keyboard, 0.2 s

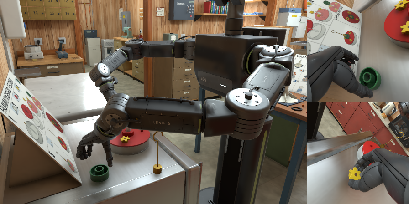R -149 393 876, 0 100 0, 75 0 -67, 27, tips 13 20 104, 18 59 105, 3 60 105, -10 55 103, -23 56 91. L -158 382 547, 0 100 0, 86 0 -52, 74, tips 12 4 104, 17 -83 106, 3 -83 106, -11 -83 102, -23 -83 88. Base. Camera 443, 0 35 94, 100 -1 0

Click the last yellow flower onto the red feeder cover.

R> d30 r12 s34 q2 x15
